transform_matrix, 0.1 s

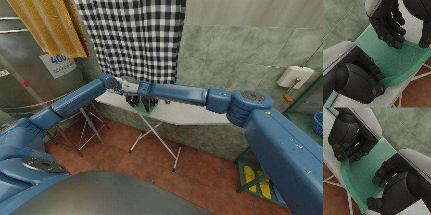R 674 360 925, 3 2 -100, 93 35 4, 40, tips 21 36 177, 30 97 178, 5 97 178, -18 98 173, -39 101 155. L 688 493 902, 1 -1 -100, -93 38 -1, 4, tips 21 -51 176, 30 -80 178, 6 -74 179, -18 -72 173, -40 -75 155. Camera 136 37 1460, 70 28 -66, 37 -93 0
right matrix: -0.355 0.934 0.035 0.674 0.935 0.354 0.019 0.360 0.006 0.039 -0.999 0.925; gripper: 0.040; thumb: 0.021 0.036 0.177; index: 0.030 0.097 0.178; middle: 0.005 0.097 0.178; ring: -0.018 0.098 0.173; little: -0.039 0.101 0.155
left matrix: -0.376 -0.926 0.012 0.688 -0.927 0.376 -0.010 0.493 0.005 -0.015 -1.000 0.902; gripper: 0.004; thumb: 0.021 -0.051 0.176; index: 0.030 -0.080 0.178; middle: 0.006 -0.074 0.179; ring: -0.018 -0.072 0.173; little: -0.040 -0.075 0.155

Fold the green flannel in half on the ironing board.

right matrix: -0.361 0.932 0.027 0.675 0.933 0.360 0.016 0.361 0.005 0.030 -1.000 0.922; ring: -0.017 0.098 0.173
left matrix: -0.376 -0.927 0.008 0.687 -0.927 0.376 -0.009 0.494 0.006 -0.011 -1.000 0.900; gripper: 0.000; thumb: 0.022 -0.054 0.175; middle: 0.006 -0.071 0.177; little: -0.039 -0.074 0.155
